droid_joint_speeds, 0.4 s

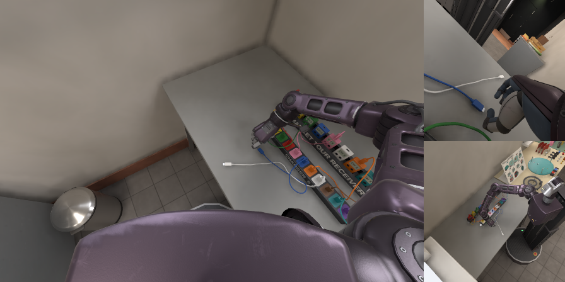R joints 69 49 -105 81 123 -62 -108, 402 -190 836, -1 2 -100, -54 84 2, 14, tips 14 21 91, 14 58 92, 6 37 63, -8 34 55, -18 33 50. Torso joints 732. Base. Head 0 63. Camera 114 -3 1433, 45 0 -89, 0 -100 0

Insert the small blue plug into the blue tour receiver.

[-0.06, 0.03, 0.00, 0.00, -0.01, 0.03, -0.05, 0.83, 0.000, 0.000, 0.000, 0.000, 0.000, 0.000, 0.000, 0.000, 0.000, 0.000, 0.000, 0.000, 0.000, 0.000, 0.000, 0.000, 0.000, 0.000, 0.000, 0.00, 0.00]
